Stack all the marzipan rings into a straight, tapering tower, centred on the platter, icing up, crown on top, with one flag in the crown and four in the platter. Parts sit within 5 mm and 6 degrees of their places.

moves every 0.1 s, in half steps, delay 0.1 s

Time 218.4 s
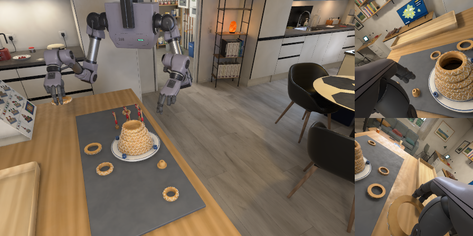C532 R358621497508598483526482405085t515498625i525598626m505598626r488543556l472540550e355625594 L488622479490599505549501587096t515512623i526397625m505394625r489460566l473462560e511622561

R539488483449484473500i501495501m499495500 L393486476523512549500
R537492484449484471500i501495501m499495500 L397488477525514551500
R535492484450484469500i501495501m499495500 L404490479525514551500
R533494483450482467500i501495501m499495500 L409492478527512550500
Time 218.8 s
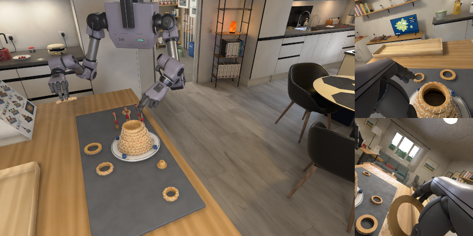C532 R367619492528584453529446421085t515498625i525598626m505598626r488543556l472540550e350624608 L465619475459588523556504583096t515512623i526397625m505394625r489460566l473462560e503619552

R531494483452484468500i501495501m499495500 L411492478527510548500
R529494482456486469500i501495501m499495500 L415494479528510546500
R527496484462486470500i501495501m499495500 L422496481525510541500
R525498483466486471500i501495501m499495500 L426496482524510537500
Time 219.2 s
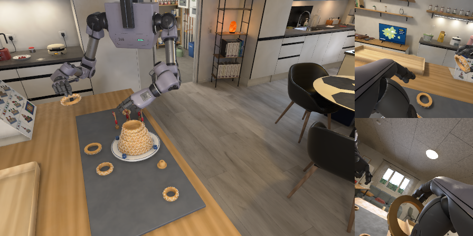C532 R375616488551556434522418447085t515498625i525598626m505598626r488543556l472540550e345622611 L445617472436564543561507579096t515512623i526397625m505394625r489460566l473462560e496616545

R527496482466488469500i501495501m499495500 L422496481526510537500
R534492477463486464500i501495501m499495500 L410496480529510540500
R540490473460484461500i501495501m499495500 L398496477533510543500
R543488469460484463500i501495501m499495501 L388494477533510541500
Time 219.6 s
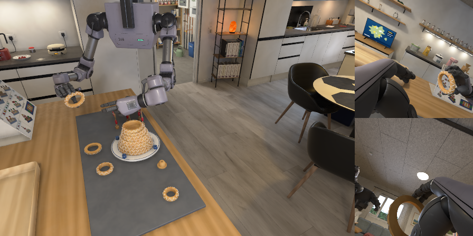C532 R382615483566525430505405471085t515498625i525598626m505598626r488543556l472540550e349623601 L427615469426533559565510576096t515512623i526397625m505394625r489460566l473462560e485610538

R539488475468488470500t500510501i501495501m499495501 L392494478530508536500
R522492485483494484500i502495501m499495500 L410494482522506526500
Ri502495501m499495500 L433498488516504518500
Ri502495501m499495500 L465500493
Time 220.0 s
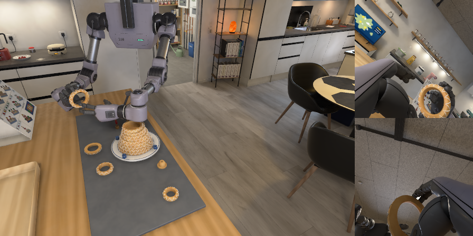C532 R388612479573500432489401489085t515498625i525598626m505598626r488543556l472540550e357625591 L406612465426503568567511573096t515512623i526397625m505394625r489460566l473462560e475597527

Ri502495501m499495500
Ri502495501m499495500 L502502499
Ri502495501m499495500
Ri502495501m499495500
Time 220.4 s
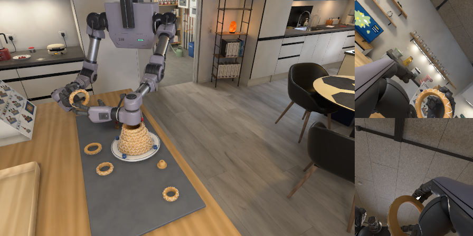C532 R388612479573500432490401489085t515498625i525598626m505598626r488543556l472540550e356625591 L404612465426500568567511573096t515512623i526397625m505394625r489460566l473462560e474596526

Ri502495501m499495500
Rt501510501i502495501m499495500 L500500502
Ri502495501m499496500 L491500510502494500500
Ri502495501m499496500 L480500522502486500500
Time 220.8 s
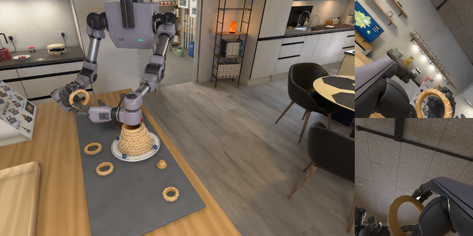C532 R388612479573500432490401489085t515497624i525598626m505598626r488543556l472540550e356625591 L403612465425500566566510574096t515512623i526397625m505394625r489460566l473462560e474599528

Ri502495501m499495500 L474502531501488502500
Ri502495501m499495500 L471498528501494502500
Ri502495501m499495500 L472498520
Ri502495501m499496501 L477498517
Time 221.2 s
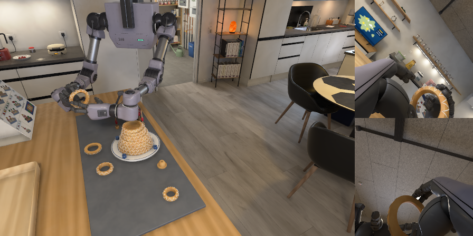C532 R388612479573500432490401489085t515497624i525598626m505598626r488543556l472540550e356625591 L397612470422499562562510578096t515512623i526397625m505394625r489460566l473462560e470607538

Ri502495501m499496501 L485500513
Ri502495501m499495500
Ri502495501m499495500
Ri502495501m499495500
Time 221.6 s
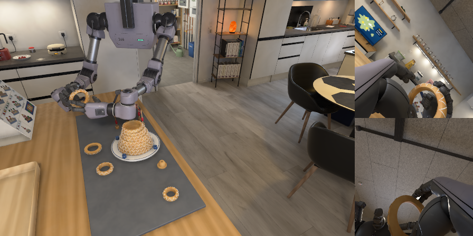C532 R388612479573500432490401489085t515498624i525598626m505598626r488543556l472540550e356625591 L395612472422499562562510578096t515512623i526397625m505394625r489460566l473462560e469608539

Ri502495501m499495500
Ri502495501m499495500
Ri502495501m499495500
Ri502495501m499496500
Ri502495501m499496500 L498500500
Ri502495501m499495500
Ri502495501m499495500
Ri502495501m499495500
Ri502495501m499495500
Ri502495501m499496500 L495500503
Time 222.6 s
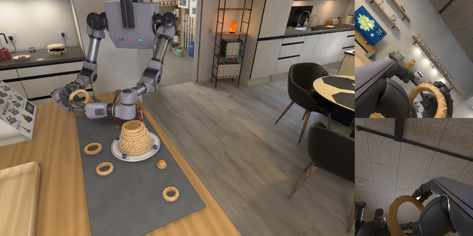C532 R388612479573500432490401489085t515498624i525598626m505598626r488543556l472540550e356625591 L395612472422499562562510578096t515512623i526397625m505394625r489460566l473462560e469608539

Ri502495501m499496500 L492500506498502500500
Ri502495501m499495501 L490500508
Ri502495501m499495501 L490500506
Ri502495501m499495500 L490500506
